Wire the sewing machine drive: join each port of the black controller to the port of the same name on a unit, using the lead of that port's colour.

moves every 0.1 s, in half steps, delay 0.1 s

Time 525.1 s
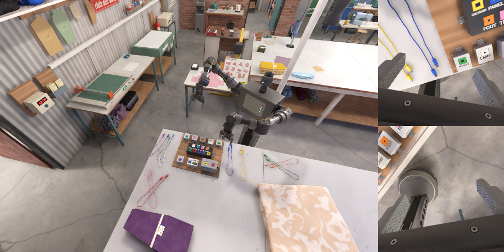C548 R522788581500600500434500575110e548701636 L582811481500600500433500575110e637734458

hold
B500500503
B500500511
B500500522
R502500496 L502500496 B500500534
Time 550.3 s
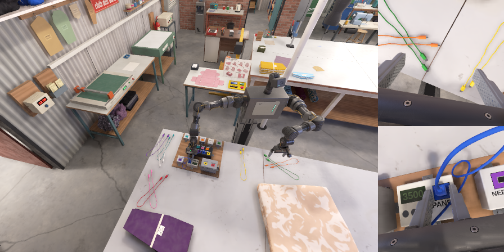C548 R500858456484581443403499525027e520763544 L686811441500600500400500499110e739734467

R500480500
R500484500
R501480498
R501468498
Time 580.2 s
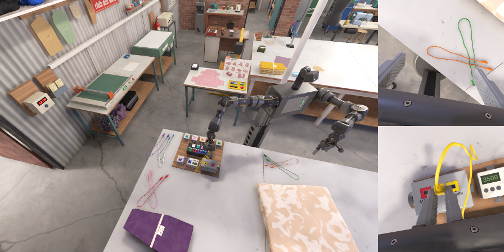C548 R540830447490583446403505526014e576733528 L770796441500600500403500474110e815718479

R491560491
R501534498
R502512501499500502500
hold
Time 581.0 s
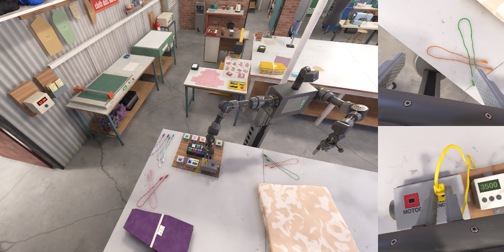C548 R537840445485581443403500525014e577740521 L770796441500600500403500474110e815718479

R500502500
R502502501
hold
hold
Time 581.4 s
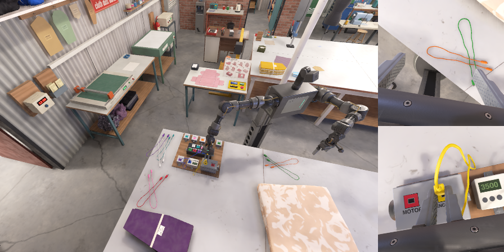C548 R537841445485581443403500525014e577740520 L770796441500600500403500474110e815718479

hold
R500502500
R499506502
R498508504e501508498
R497510505e501508498
R497510505e502508496
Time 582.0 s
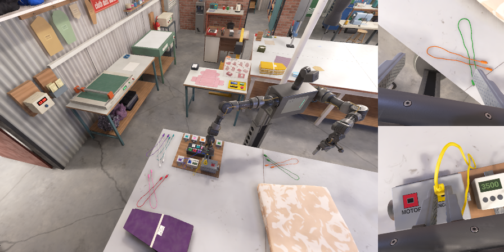C548 R537842445485581443403500525014e577740520 L770796441500600500403500474110e815718479

R498510504e502506492
R500512500e504508491
R500512500
R501510498
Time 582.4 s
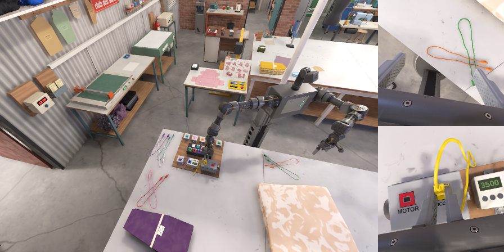C548 R537844446485581443403500525014e577742519 L770796441500600500403500474110e815718479

R501510498
R501512498
R500516500
R500516500
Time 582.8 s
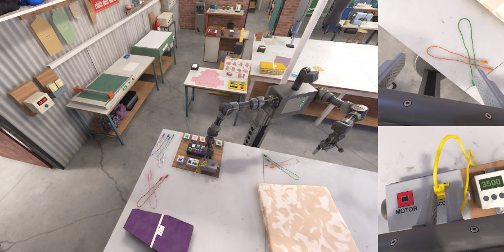C548 R537846446485581443403500525014e577743517 L770796441500600500403500474110e815718479

R500518500
R501520498
R499520497
R499522497
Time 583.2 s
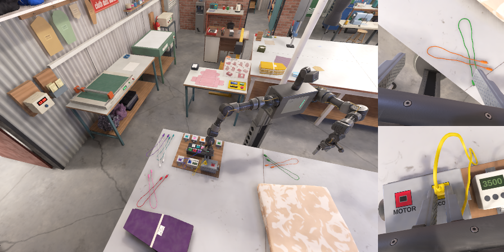C548 R537847446485580442403500525014e578744516 L770796441500600500403500474110e815718479

R499526497
R499528497
hold
R499526497
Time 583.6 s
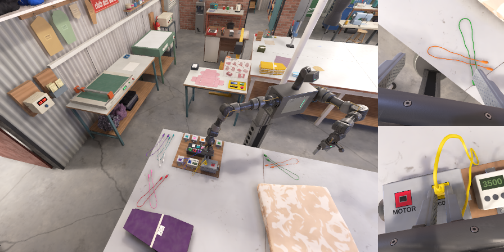C548 R537847446484579441403499525014e578745515 L771796441500600500403500474110e815718479

R499520497
R499516497
R499510497
R499506497
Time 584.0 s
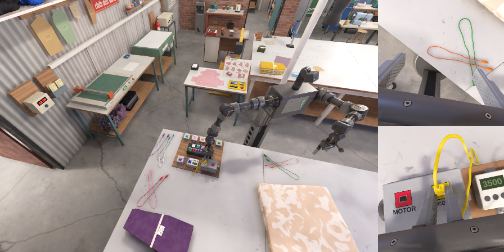C548 R537847446484580441403499525014e578744515 L771796441500600500403500474110e815718479

R501500498e497494496
R501498498e498494495
hold
hold
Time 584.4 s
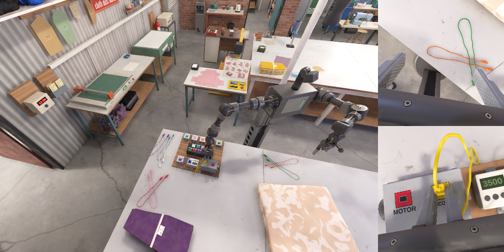C548 R537847446485581443403500525014e578743515 L770796441500600500403500474110e815718479

hold
R500500500500500500513 L518498513499502506460e541492513
R500496500 L540494528498506514460e585486527
R502482510 L572490550497508525460e639480553
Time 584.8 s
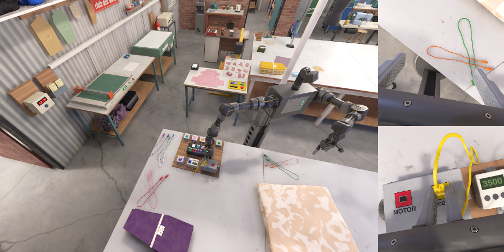C548 R537847446485581443403500525014e578743515 L770796441499600500403499475110e817718480

R507458519 L590488567495512533460e672490580
R509424528 L607486582493514539460e693512607
R510396531 L616484591490516540460
R509384524 L618482592487514536464
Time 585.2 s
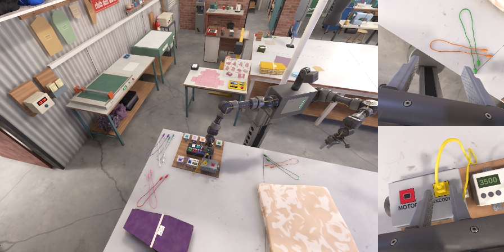C548 R537840448485581443403500525027e576738522 L786794452479598497404479482063e848716494

R506390516 L617484589482512529500
R501414507 L614484585478510523500
R498442504 L614486583474508518500
R499472502 L614486583472504511500
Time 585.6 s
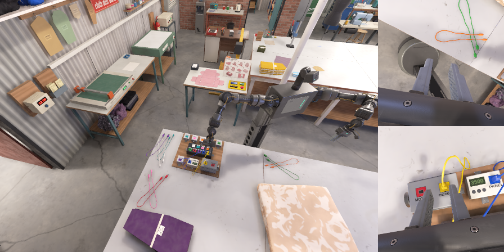C548 R539819452485581443403500525027e577725535 L809790470459590488409458495027e878725525

L617484584471502504500
L615484584470504497500
L616484582471504491500
L616486582473504483500
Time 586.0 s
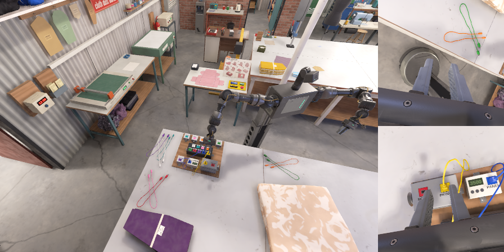C548 R539815453485581443403500525027e577723536 L832787487454584472411454506027e890733562

L616484582474506476500
L614486585477508469500
L612484586480508464500
L605486583483508461500
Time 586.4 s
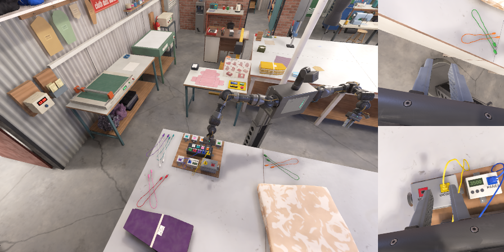C548 R539815452485581443403500525027e577723536 L854784503465584458406469517027e888740591

L593488575485508462500e468510591
L573490557490508471500e468494571
L552494540492506479500e476486555
L527496517
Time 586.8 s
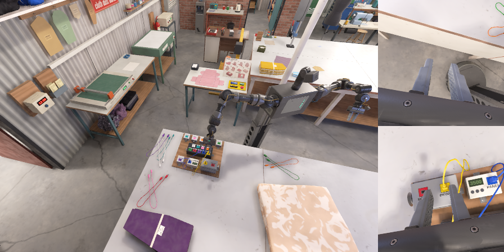C548 R539815452485581443403500525027e577723536 L873782518482585450403494525027e882743610

L511498505500500496500
hold
hold
hold
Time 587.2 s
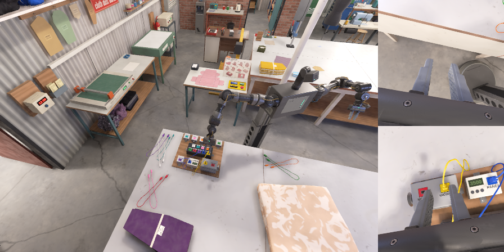C548 R539815452485581443403500525027e577723536 L876781521486585449404500526027e880742613

hold
hold
R499498502
hold
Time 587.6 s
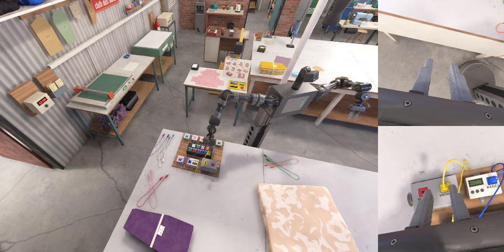C548 R539815452485581443403500525027e577723536 L876781521486585449403500526027e880742613

hold
R500500500
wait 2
B500500503
R500500500 B500500513
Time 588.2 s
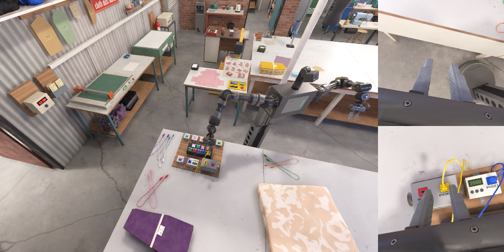C548 R539815453485581443403500525027e577722536 L876781521486585449403500526027e880742613

B500500528
R504500497 L501502503 B500500543
L503502504 B500500555
R504498497 B500500564
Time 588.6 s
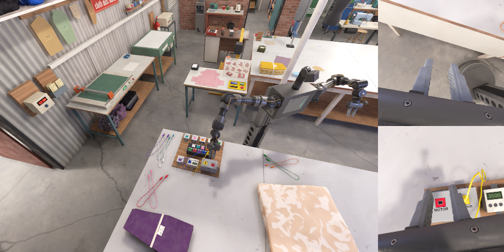C548 R550815435491581442401500516027e580722525 L880781535491585448401500517027e877742624

R501498498 B500500571
R501500498 L501500503 B500500574
B500500573
B500500571
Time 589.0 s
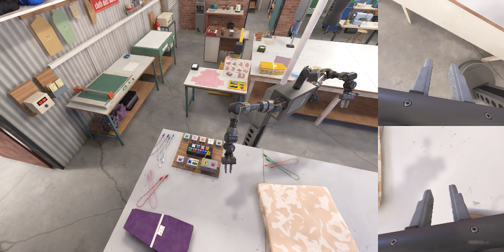C548 R583815401503581441400500495027e592723496 L884781567502585447400499496027e863742653

B500500564
B500500555
L499500497 B500500542
R497500501 B500500529
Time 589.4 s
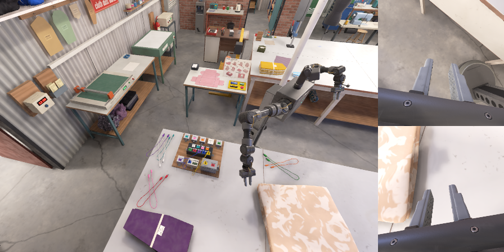C548 R616815377513581443403500477027e609723471 L882781596511585448402499478027e844742677

R495500502 B500500515
R494500504 L500498496
hold
hold
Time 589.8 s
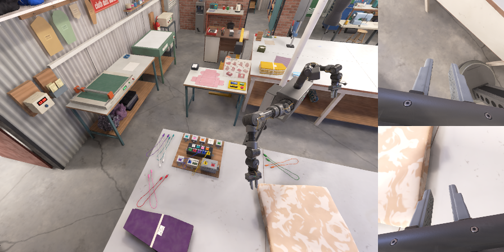C548 R623815373516581443404500473027e614722465 L881781601513585449403500474027e838742683

hold
R515506514508492502500
R535514530517484501500
R560524551530472503500
R577532566537462506500
